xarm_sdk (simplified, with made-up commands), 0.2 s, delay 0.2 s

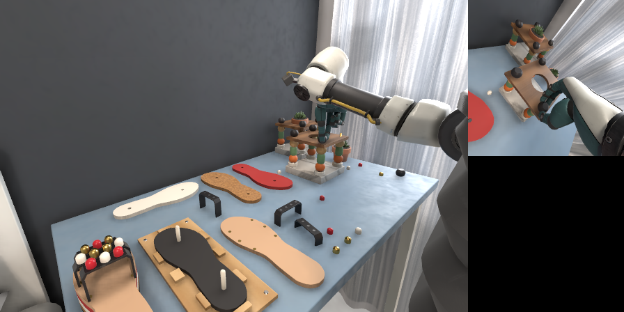R 476 -375 146, 0 1 -100, 31 -95 -1, 18, tips 13 30 124, 24 63 125, 6 63 125, -9 41 58, -21 40 52. Base. Camera 129 296 346, 70 -63 -33, -68 -73 -4
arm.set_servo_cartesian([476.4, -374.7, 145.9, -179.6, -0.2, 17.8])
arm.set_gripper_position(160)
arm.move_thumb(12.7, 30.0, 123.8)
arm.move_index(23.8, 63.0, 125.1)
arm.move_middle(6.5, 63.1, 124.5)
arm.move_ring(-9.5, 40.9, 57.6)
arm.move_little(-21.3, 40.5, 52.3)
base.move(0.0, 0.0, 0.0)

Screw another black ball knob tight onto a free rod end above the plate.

arm.set_servo_cartesian([478.1, -375.0, 146.1, -179.9, -0.1, -13.1])
arm.set_gripper_position(2)
arm.move_thumb(20.2, 59.2, 112.3)
arm.move_index(21.6, 48.5, 119.9)
arm.move_middle(5.6, 50.3, 118.3)
arm.move_ring(-10.5, 41.8, 56.7)
arm.move_little(-21.2, 41.0, 51.7)
